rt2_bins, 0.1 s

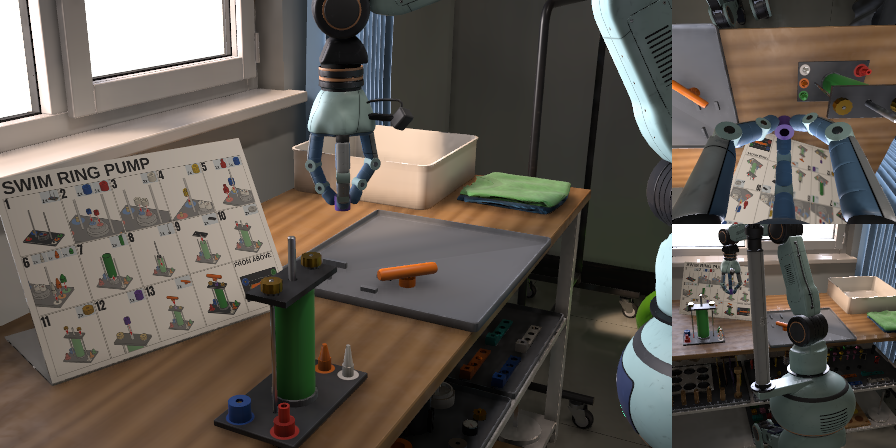R 438 158 250, -2 0 -100, 66 75 -1, 16, tips 0 -15 146, 14 8 146, -14 8 147. Base. Camera 119 1156 565, 30 -90 -32, -95 -31 0

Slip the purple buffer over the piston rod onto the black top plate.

0 128 144 138 128 127 129 253 128 128 128 128 128 128 128 128 128 128 128 128
